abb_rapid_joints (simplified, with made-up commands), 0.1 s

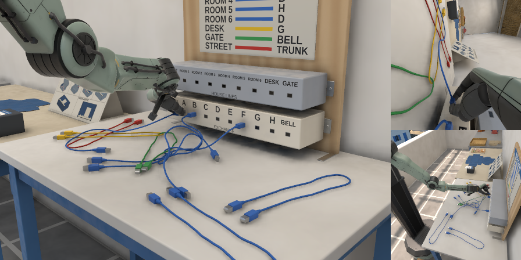R joints -29 35 46 55 -30 -120, 738 457 77, 75 21 -63, -15 98 14, 1, tips 19 42 149, 22 70 150, 8 54 76, -13 52 68. Torso joints 757. Base. Camera 96 -609 366, 53 80 -27, 83 -56 -2
MoveAbsJ [-29.2,34.8,46.2,55.0,-30.3,-120.3], v10, fine, tool0;
g_MoveTo 1.4;
Set_thumb [18.5,41.6,148.5];
Set_index [21.8,70.3,150.2];
Set_middle [8.0,53.9,76.4];
Set_ring [-13.4,51.9,67.7];
Set_torso [757.5];
Set_base [0.0,0.0,0.0];

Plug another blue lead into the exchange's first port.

MoveAbsJ [-29.1,35.5,44.8,55.9,-29.9,-121.5], v60, fine, tool0;
g_MoveTo 0.0;
Set_thumb [19.5,62.6,141.5];
Set_index [24.8,49.3,142.2];
Set_middle [7.9,53.8,76.2];
Set_ring [-13.4,50.9,68.7];
